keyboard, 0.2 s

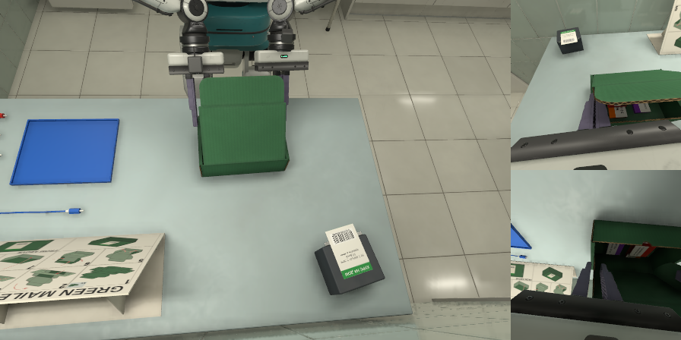R -81 664 432, 8 72 -69, 100 -5 7, 22. L 126 661 456, 8 71 -70, -98 -5 -17, 2. Base. Camera 781, 8 91 41, 100 -9 0

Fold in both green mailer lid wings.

R> r3 w2 i1 L> x2
